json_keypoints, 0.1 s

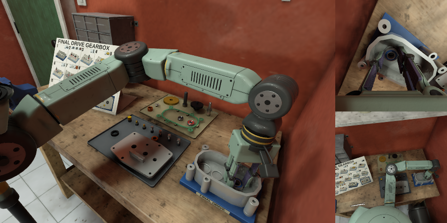R 711 -217 50, -1 0 -100, -88 47 1, 34. Base. Camera 410 -372 432, 40 74 -54, 89 -46 4
{"arm": {"points": [711.6, -216.9, 170.3, 734.8, -229.4, 50.2, 687.2, -204.3, 50.5]}, "base": [0.0, 0.0, 0.000]}

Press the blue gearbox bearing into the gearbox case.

{"arm": {"points": [711.6, -216.9, 164.6, 731.2, -227.5, 44.4, 690.7, -206.1, 44.7]}, "base": [-0.1, 0.0, 0.000]}
